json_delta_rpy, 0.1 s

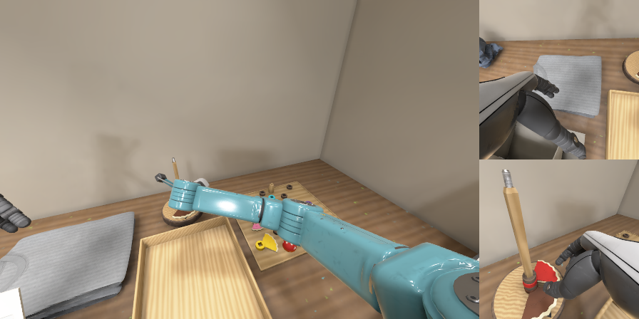R 695 -208 104, 60 17 -79, 31 -95 3, 24, tips 15 20 124, 15 74 126, 7 44 74. L 586 132 284, -31 -40 -86, -79 -40 47, 96, tips 15 12 123, 21 -106 124, 4 -106 125. Base. Head -36 28. Camera 176 -53 530, 72 -51 -47, -58 -81 0

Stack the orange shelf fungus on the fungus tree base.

{"right": {"position": {"x": -21.1, "y": -19.0, "z": -0.1}, "rotation": {"roll": 0.3, "pitch": -0.8, "yaw": -1.8}}}
